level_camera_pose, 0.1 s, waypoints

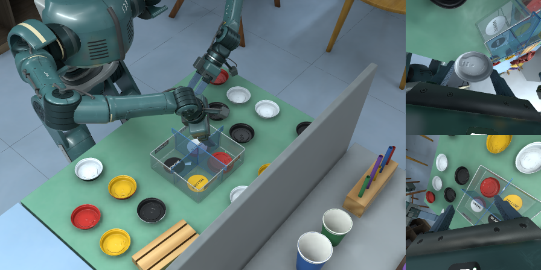R 52 1121 1024, 34 86 37, 9 36 -93, 92. L -3 1164 1207, -54 69 -48, 18 -46 -87, 83. Base. Camera 2072, 2 75 66, 100 -3 0
R513780506534586537509536407092 L499791552446569452518454413083 B500500500

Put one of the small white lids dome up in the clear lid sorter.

R508778506547570553518551416092 L499786542437552442526443422081
